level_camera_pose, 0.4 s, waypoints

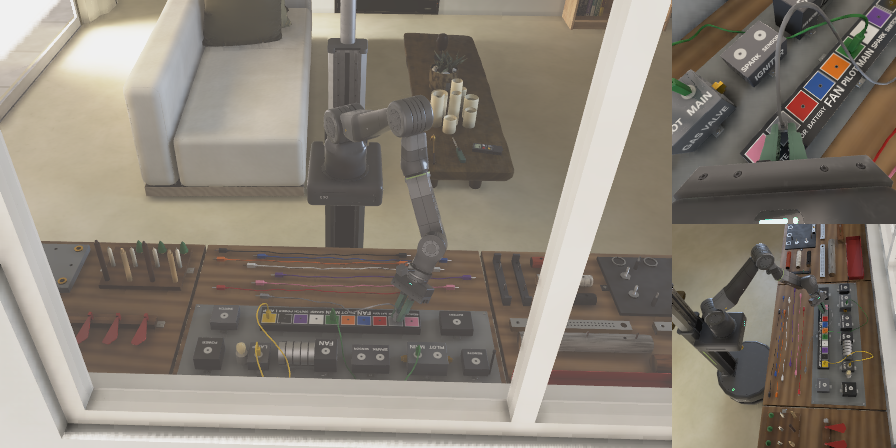R 181 1373 1297, -40 84 -37, -68 0 73, 11. Base. Camera 1422, 0 63 78, 100 0 0
R545843574460584463432500573011 B500500500

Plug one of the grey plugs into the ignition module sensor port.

R545844574460584462431500573026
